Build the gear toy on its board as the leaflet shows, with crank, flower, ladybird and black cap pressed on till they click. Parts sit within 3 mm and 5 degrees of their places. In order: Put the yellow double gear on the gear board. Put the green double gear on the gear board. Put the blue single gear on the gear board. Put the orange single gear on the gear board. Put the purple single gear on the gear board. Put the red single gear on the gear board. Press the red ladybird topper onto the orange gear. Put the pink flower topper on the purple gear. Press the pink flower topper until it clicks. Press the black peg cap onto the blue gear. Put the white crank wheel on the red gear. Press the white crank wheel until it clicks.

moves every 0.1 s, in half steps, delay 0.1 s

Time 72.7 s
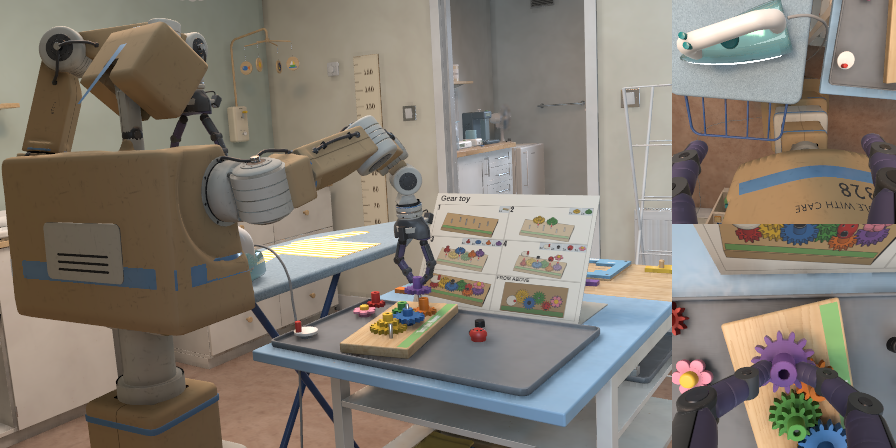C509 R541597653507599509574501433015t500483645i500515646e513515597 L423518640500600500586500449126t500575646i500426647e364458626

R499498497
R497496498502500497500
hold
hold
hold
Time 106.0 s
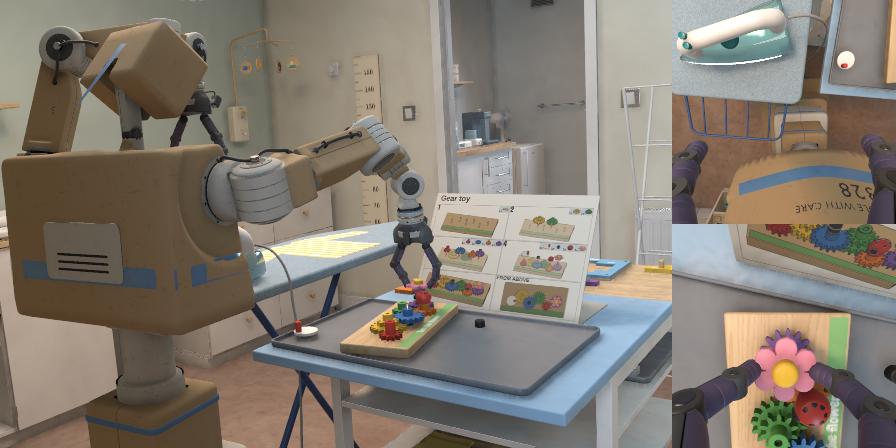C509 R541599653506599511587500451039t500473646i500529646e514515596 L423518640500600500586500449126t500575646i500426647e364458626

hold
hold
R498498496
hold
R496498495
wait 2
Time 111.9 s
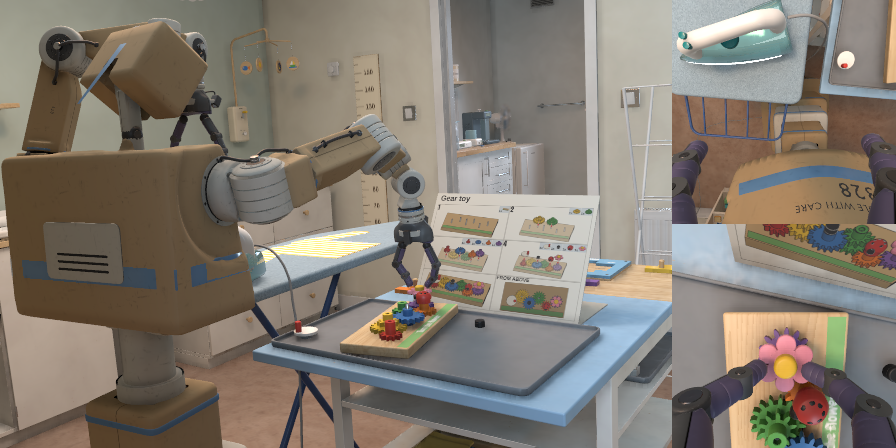C509 R541598653506599511587500451028t500478646i500522647e514515596 L423518640500600500586500449126t500575646i500426647e364458626

R512478484500502500500t500496500i500503500
R529462468500506500500
R553470452500510500500
R573486436500512500500
R579496430500514500500
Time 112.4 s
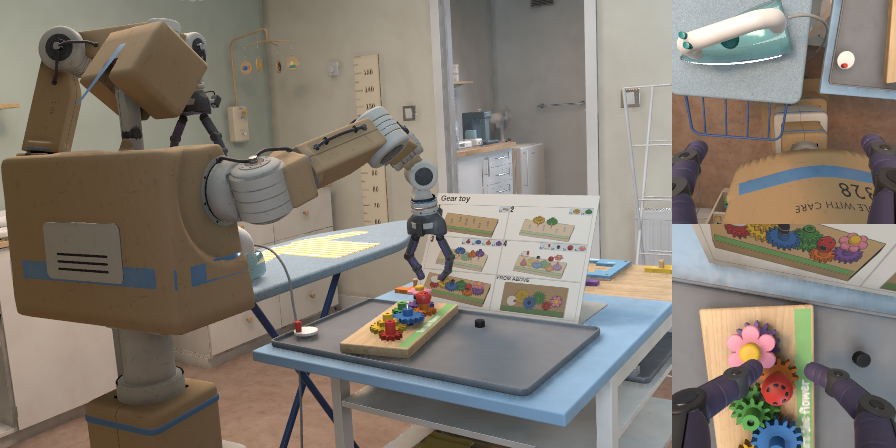C509 R550593645506599510584500447035t500474646i500525647e518511591 L423518640500600500586500449126t500575646i500426647e364458626

R576500430498514499500
R566506441498512499500
R554518450500510500500
R535532467
R515538481499502497500
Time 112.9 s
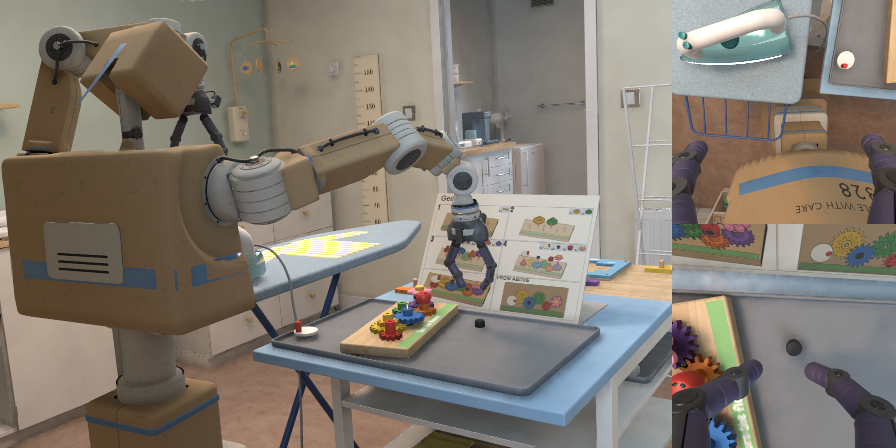C509 R569597630507599510578501438035t500474646i500525647e525514583 L423518640500600500586500449126t500575646i500426647e363458626

R505532491499502497500
R498520496
R496508500
hold
hold
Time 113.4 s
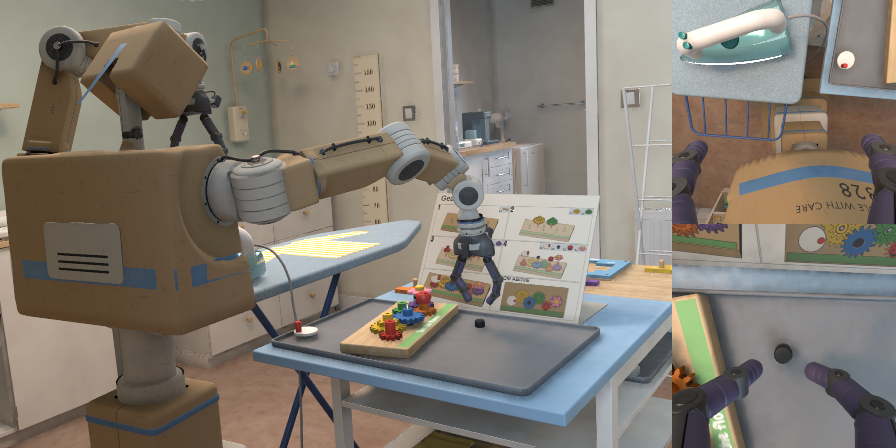C509 R571604628508599509578500437035t500474646i500525647e527519582 L423518640500600500586500449126t500575646i500426647e363458626

hold
R495512497
R495530497
R497536498
R496534500
R496530500
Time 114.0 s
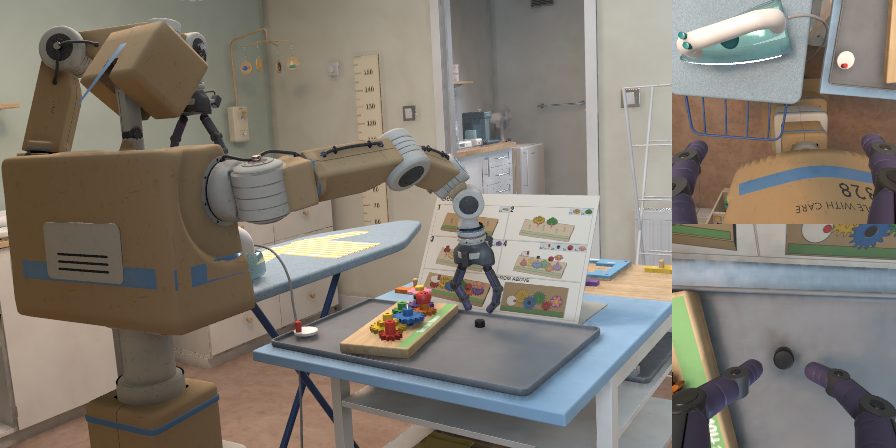C509 R571609628507599509578500437035t500474646i500525647e527523583 L423518640500600500586500449126t500575646i500426647e363458626

R494526499t500506500i500494500
R497516498t500502499i500498499
R497504498t500505498i500492498
Rt500505500i500495500
Rt500503501i500497501
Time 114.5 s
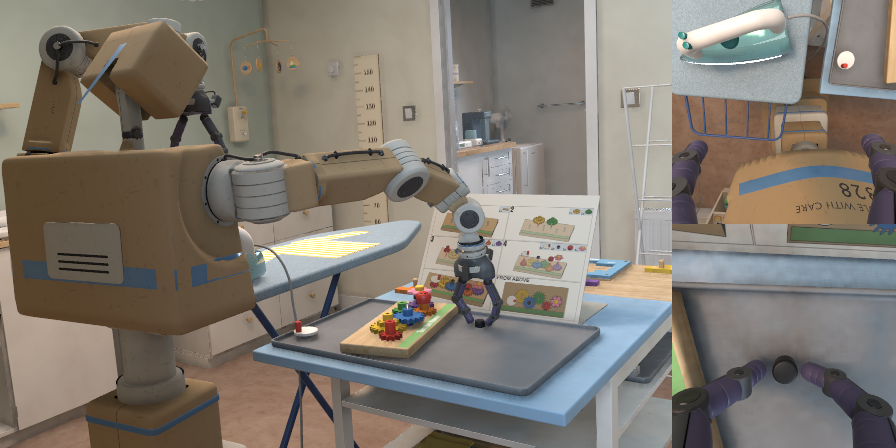C509 R570616629508599509578500437027t500477645i500521646e526527584 L423518640500600500586500449126t500575646i500426647e363458626

R497496498t500503501i500497501
Rt500504500i500496500
Rt500503499i500496499
R495492497t500506497i500491496
R495470497t500509496i500485494
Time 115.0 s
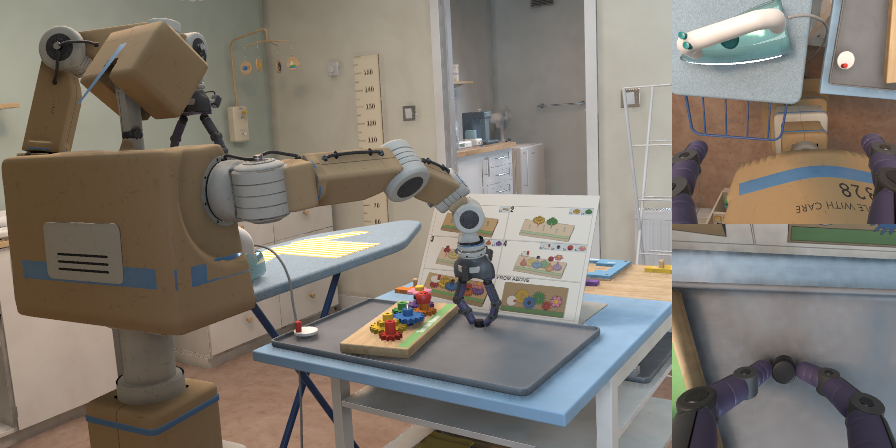C509 R570616629508599509578500437019t500482646i500518647e526527584 L423518640500600500586500449126t500575646i500426647e363458626

R491442495
R473420494t500509497
R453418490i500487495
R428434485
R411454479
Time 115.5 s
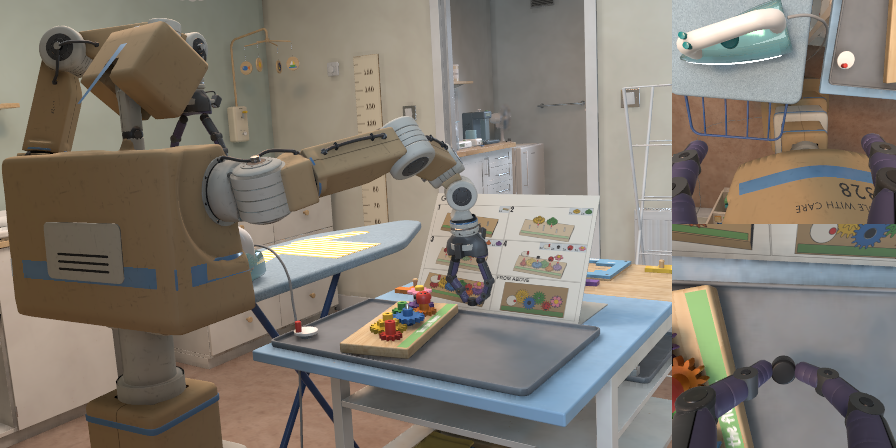C509 R566601628508599510578500437016t500483645i500516646e529515577 L423518640500600500586500449126t500575646i500426647e363458626

R403474480
R405490481
R413498483
R426500485
R436500487
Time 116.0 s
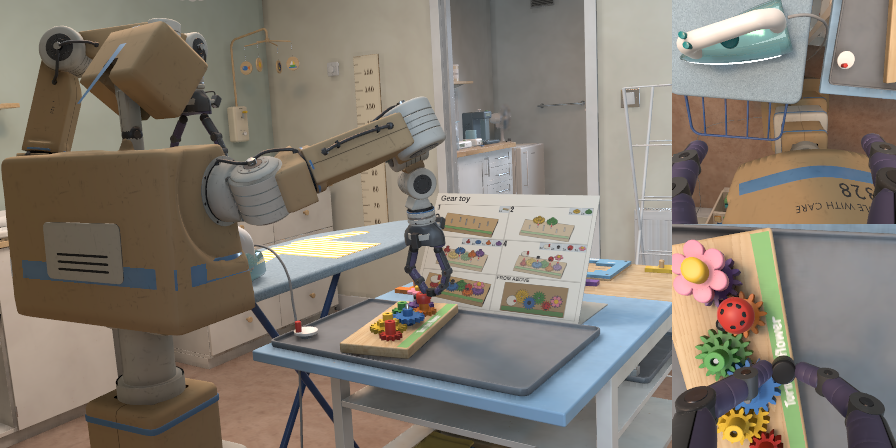C509 R544595623509599510578499437016t500483645i500516646e532508566 L423518640500600500586500449126t500575646i500426647e364458626

R451502489
R465504492
R478504494
R488500498
R494498499
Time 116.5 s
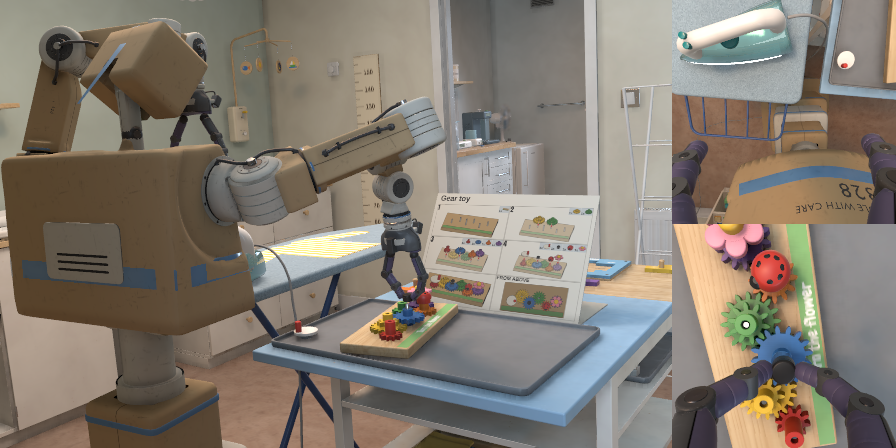C509 R531597620508599509578499437016t500483645i500516646e533508565 L423518640500600500586500449126t500575646i500426647e364458626

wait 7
R497496501
hold
hold
hold
R498498499
R500502500
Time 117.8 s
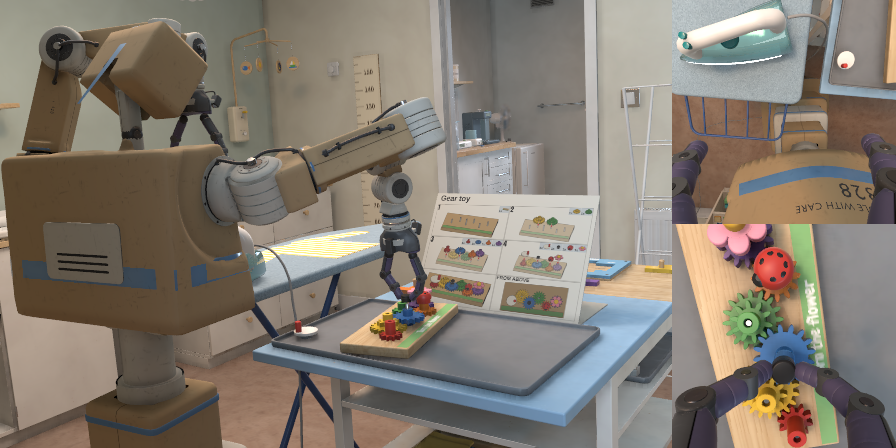C509 R530597621508599509578500437016t500483645i500516646e533508565 L423518640500600500586500449126t500575646i500426647e364458626

R500502500
R498500499
R497500498
R497500498
R498500499
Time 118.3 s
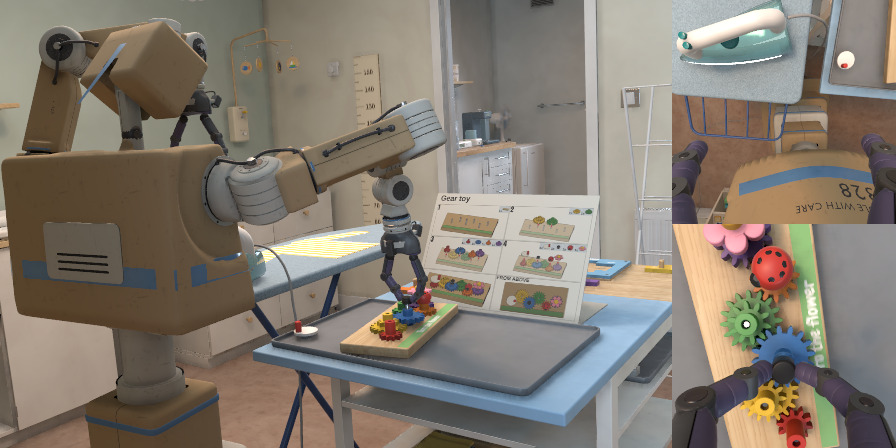C509 R531598621508599509578500437016t500483645i500516646e533508565 L423518640500600500586500449126t500575646i500426647e364458626

R497500501
R496502500
R497506498
R498506499
R498502499
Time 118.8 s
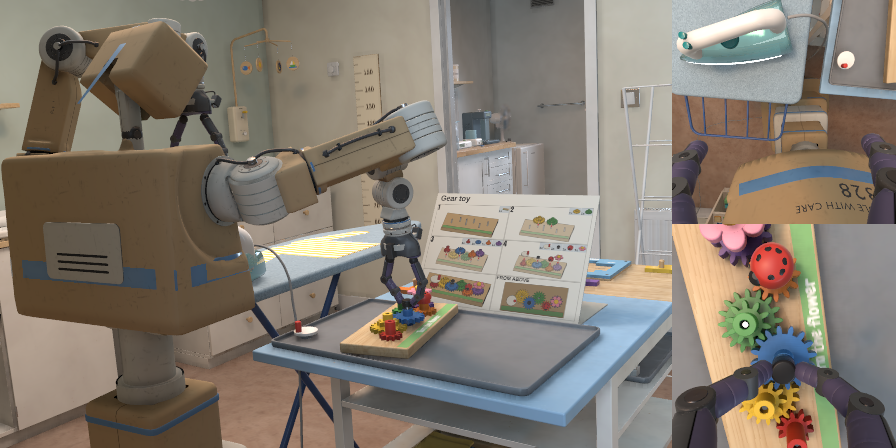C509 R531600620508599509578500437016t500483645i500516646e533509566 L423518640500600500586500449126t500575646i500426647e364458626

hold
hold
Rt500511496i500484494
Rt500520491i500471485
Rt500530483i500458472
R497500501t500532482i500456470
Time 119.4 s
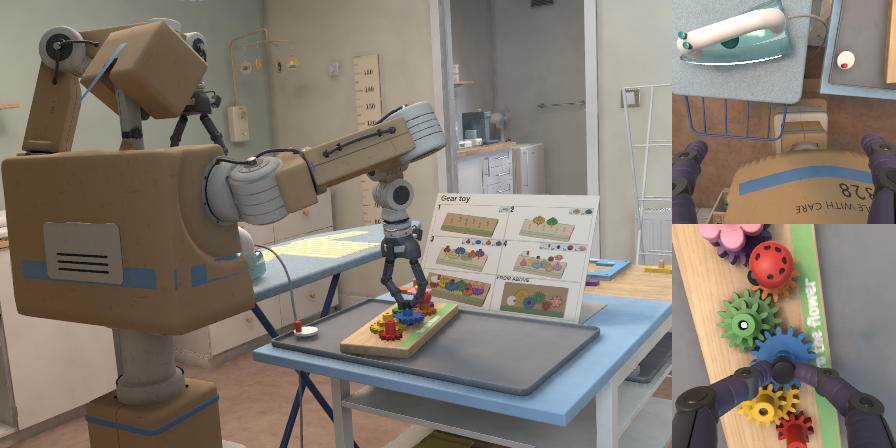C509 R531600620508599509578500437016t500483645i500516646e533510566 L423518640500600500586500449126t500575646i500426647e364458626

R497506501i500456470
R498508499t500531482
R498510499
R498510499
hold
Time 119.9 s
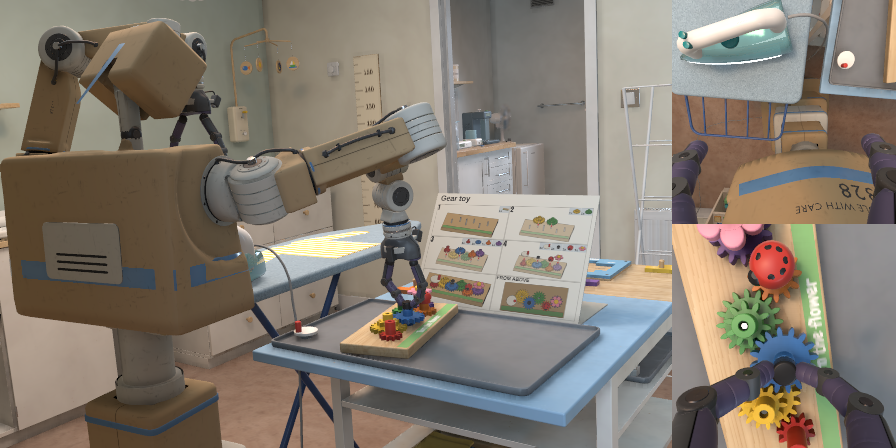C509 R531601621508599509578500437014t500485645i500516645e533510566 L423518640500600500586500449126t500575646i500426647e364458626

R498502499
R499494497t500526486i500460475
R498492499t500512495i500481492
R498494499t500499500i500501500
Rt500498500i500503500
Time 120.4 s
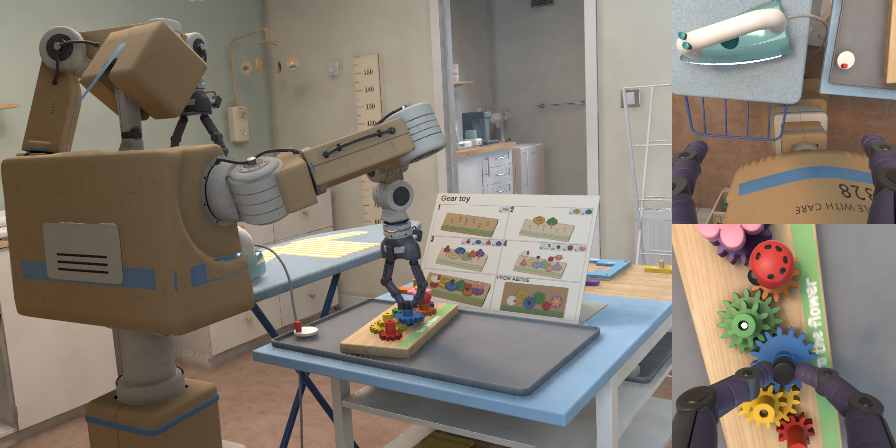C509 R531601621508599509578500437015t500484645i500516646e533510566 L423518640500600500586500449126t500575646i500426647e364458626

Rt500497500i500504500
Ri500502500
hold
Rt500499500i500502500
Rt500498500
Rt500498501i500502501
Rt500498501
hold
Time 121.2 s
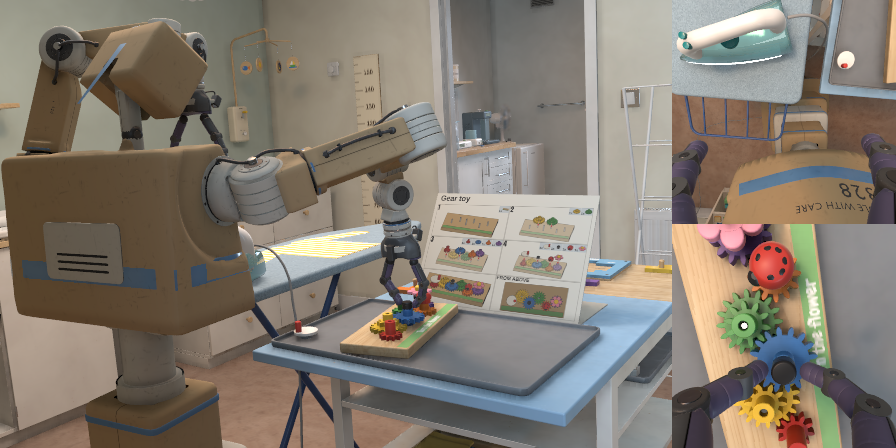C509 R531600621508599509578500437026t500479645i500521646e533510566 L423518640500600500586500449126t500575646i500426647e364458626

hold
R486478501500506500500t500497500i500503500
R470462504499514502500t500485500i500515500
R449470508498524503500t500482500i500518500
R433488513498532503500t500486500
R428496514496534502500e475490548
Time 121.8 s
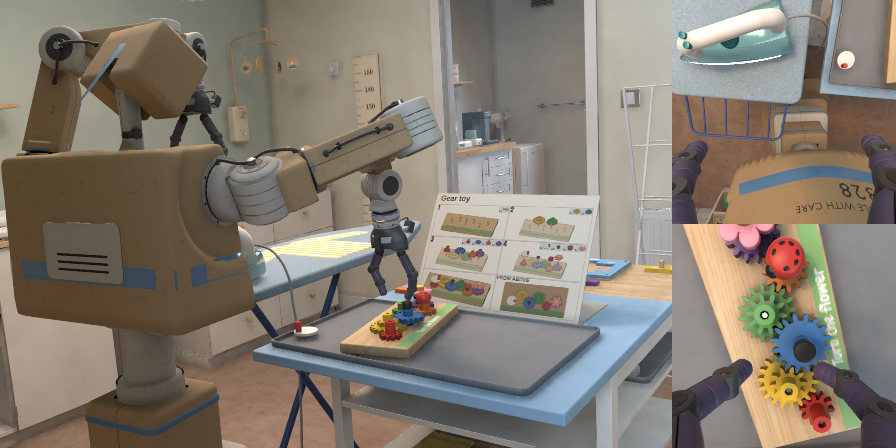C509 R525596622507599508571501429051t500465646i500533647e532507568 L423518640500600500586500449126t500575646i500426647e363458626

R428498514496534502500e470482549
R429498512497536505500e469486547
R429496512497536505500i500501500
R429496512498534503500
R429498512500534504500
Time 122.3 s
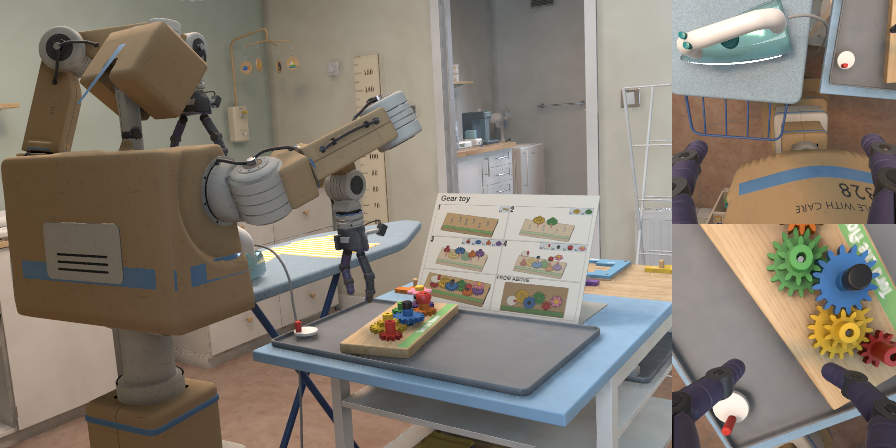C509 R504595626506600502541500409065t500459646i500540647e524504580 L423518640500600500586500449126t500575646i500426647e364458626

R426498513499536506500e467492539
R428496514499536506500e459486539
R431496512500534504500
R434498511500532504500
R440504509500530504500
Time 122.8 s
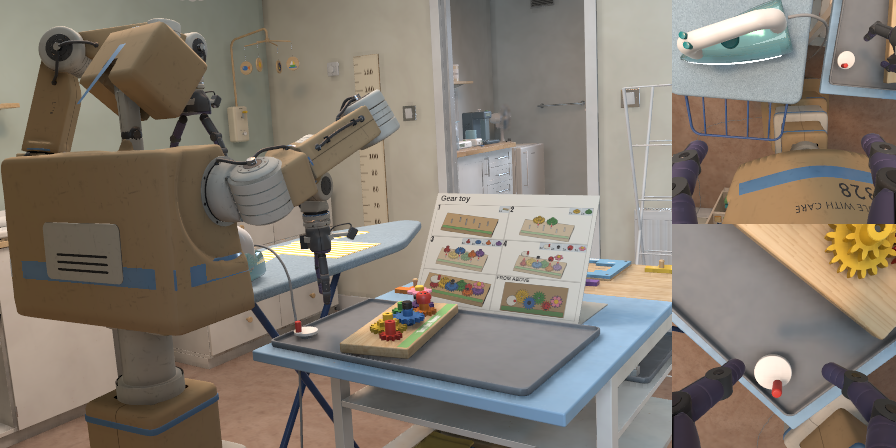C509 R485595630502600500509500400065t500459646i500540647e515503591 L423518640500600500586500449126t500575646i500426647e364458626

R447510509500526504500
R462522506501518503500
R477532503502510501500
R490530501502506501500
R497520498
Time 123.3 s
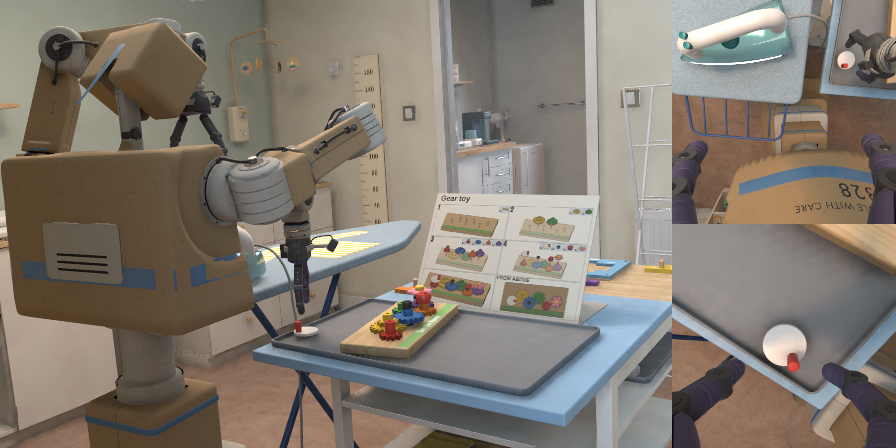C509 R475601632500600500491500400065t500459646i500540647e509508598 L423518640500600500586500449126t500575646i500426647e364458626

R498508496
R498500499
hold
R498498499
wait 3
R499498497
hold
hold
